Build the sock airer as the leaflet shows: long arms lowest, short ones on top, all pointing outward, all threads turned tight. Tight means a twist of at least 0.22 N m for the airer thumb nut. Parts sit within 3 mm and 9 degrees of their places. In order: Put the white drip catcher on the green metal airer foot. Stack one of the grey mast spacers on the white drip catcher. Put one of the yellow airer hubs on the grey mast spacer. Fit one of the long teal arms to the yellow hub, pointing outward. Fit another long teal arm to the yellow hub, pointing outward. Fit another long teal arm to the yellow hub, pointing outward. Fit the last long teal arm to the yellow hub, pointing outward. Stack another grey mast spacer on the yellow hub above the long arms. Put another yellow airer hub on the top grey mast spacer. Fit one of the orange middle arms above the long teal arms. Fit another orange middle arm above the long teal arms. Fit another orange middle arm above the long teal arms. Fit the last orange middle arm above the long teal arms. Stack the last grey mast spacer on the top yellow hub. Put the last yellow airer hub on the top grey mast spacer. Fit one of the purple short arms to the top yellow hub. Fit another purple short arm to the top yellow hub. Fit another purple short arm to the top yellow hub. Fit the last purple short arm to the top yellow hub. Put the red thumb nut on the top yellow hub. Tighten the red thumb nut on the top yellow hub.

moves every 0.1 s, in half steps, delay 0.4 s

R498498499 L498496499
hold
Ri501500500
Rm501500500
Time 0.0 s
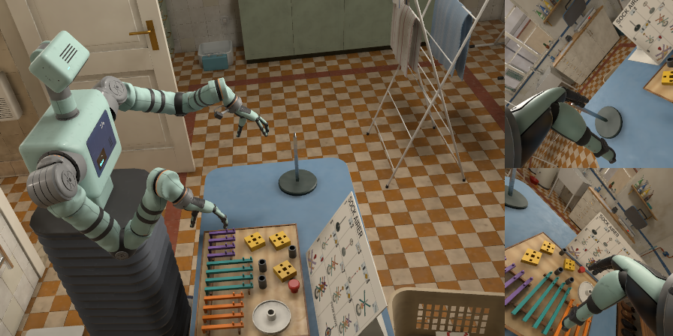C538 R446749507500600500600500493081t513490603i520589604m505590605e377761506 L480740608500600500400500507081t513510603i518411604m503410605e411730656

Ri502500500m502500500
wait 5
R497500497 L497502497
R497512497e503516474 L497512497e503500513
R498526499e509532461 L498524499e506504521
R498538499e511544462 L498538499e508516522
R498546499e507546457 L498544499e505522519
R498552499e504546451 L498550499e504528517
R498544499e507544467 L498544499e507528514
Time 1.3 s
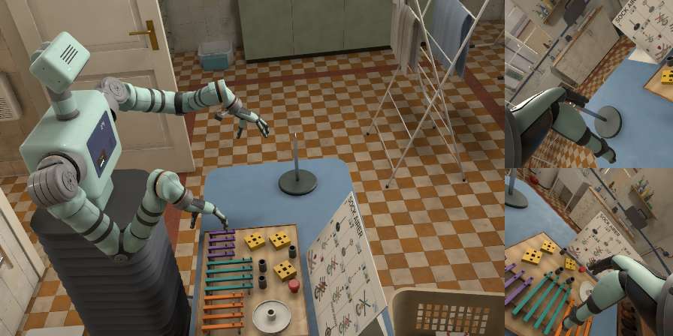C538 R446753507500600499600500493081t513490603i520589604m505590605e378765500 L480743608500600500400500507081t513510603i518411604m503410605e411730659

R497536497e511542481 L497536500e508528512
R498536499502500501500e513542485 L497536500e509528511
R498542499e511542478 L498540499e509528511
R498540499e509542479 L498540499e509528511
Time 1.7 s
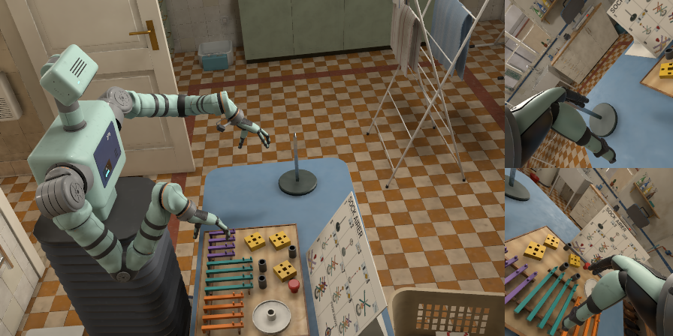C538 R446764507500600499600500493081t513490603i520589604m505590605e379775491 L480755608500600500400500507081t513510603i518411604m503410605e412736663

R498536499e511542483 L497536497e509526511
R497538500e511540481 L496534499e509524511
R496538499e511540478 L497536500e509524511
R497536497e514540477 L498536499e512524510
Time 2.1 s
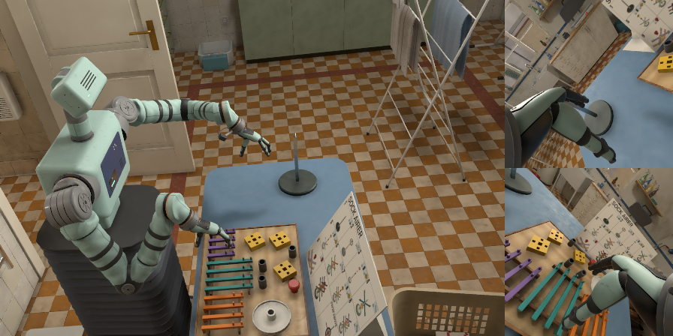C538 R446774507499600500600501493081t513490603i520589604m505590605e381785487 L480765608500600500400500507081t513510603i518411604m503410605e413743665

R498534499e518538476 L498534499e514520512
R498528499e521538484 L497528500e513514513
R498518499e524536499 L496516499e513506513
R497504500500500497500e520514485 Le511494509
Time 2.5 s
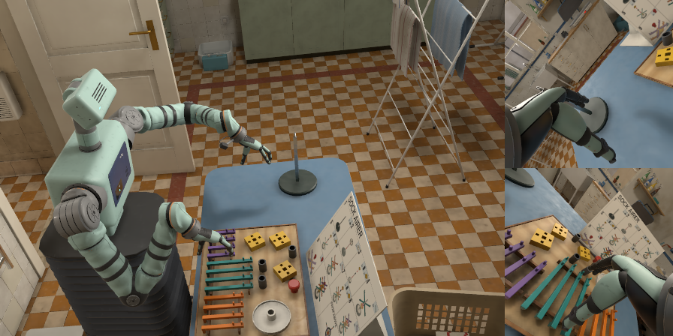C538 R446782507499600500600501493081t513490603i520589604m505590605e383794483 L480773608500600500400500507081t513510603i518411604m503410605e415748668

Re511498478 L496494499
R496494499500500500500 L496494499
hold
hold
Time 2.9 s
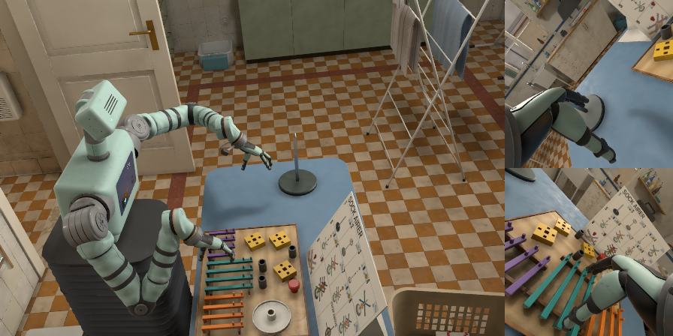C538 R447787507500600500600500493081t513490603i520589604m505590605e387801480 L480777608500600500400500507081t513510603i518411604m503410605e418749671

R516502474507498501500t500502501i500495501m500498500
R539504447516498500500t500507501i500490501m500492500
R559510419527496499500t500512501i500486501m500488500
R573516400535494498500t500512501i500488500m500488500e479490459
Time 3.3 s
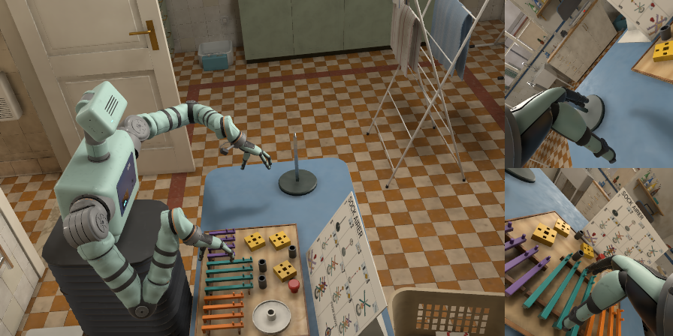C538 R446786507500600500600500493081t513490603i520589604m505590605e388800479 L480777608500600500400500507081t513510603i518411604m503410605e418748671

R581520390541494495500i500489500m500488500e491492480
R582524392542494493500t500506499i500496500m500489500e510490488
R584528393541496495500t500503498i500495500m500495500e532482490
R583532397538496498500t500507499m500495500e550472490
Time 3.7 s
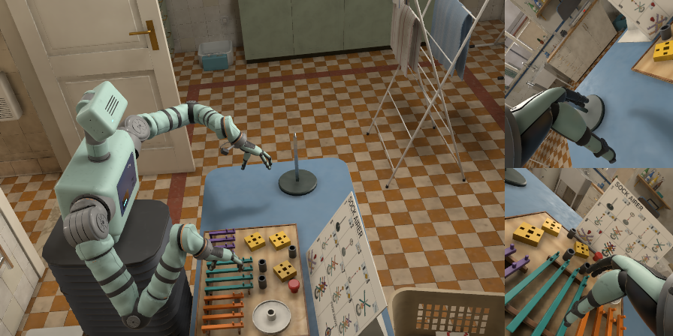C538 R459789492498598518600502497066t513499605i520575606m505579605e386796466 L480777608500600500400500507081t513510603i518411604m503410605e417748671

R569530417530498499500t500502500i500496500e553468492
R553524440520500498500t501513499i500492499m500491498
R533516460510500498500t500503500i500499500m500499500
R518512478503500497500t500511499i500496499m500496499
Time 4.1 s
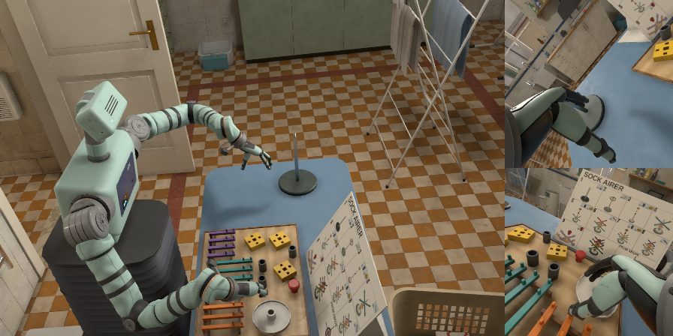C538 R477795470498588548600502502051t513506604i520569605m505570605e392791462 L480777608500600500400500507081t513510603i518411604m503410605e417748671

R506506492500502497500t499497500i500504500m500504501
hold
hold
Rm500501500
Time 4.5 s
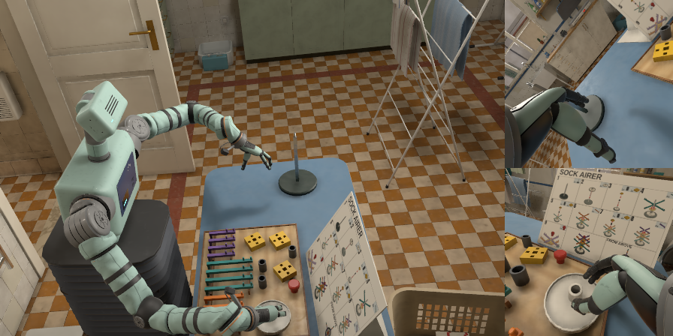C538 R486800461498582557600501503036t513515604i520564605m505565605e400786461 L480777608500600500400500507081t513510603i518411604m503410605e417748671

hold
hold
R497496500
R497494500
hold
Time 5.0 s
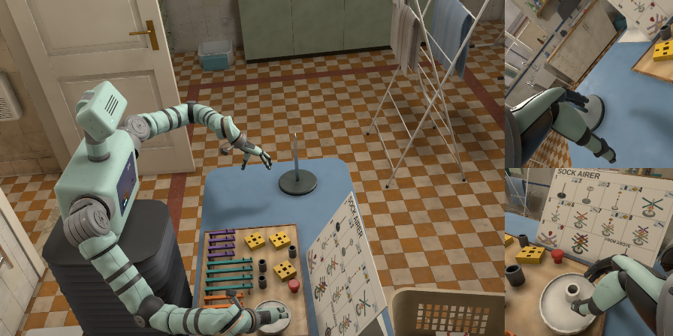C538 R486800461498583556600500503044t512511604i520567605m505568605e400786461 L480777608500600500400500507081t513510603i518411604m503410605e417748671

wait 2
R502510510
R505520519
R503524521
R499524517t500503500i500497500m500497500
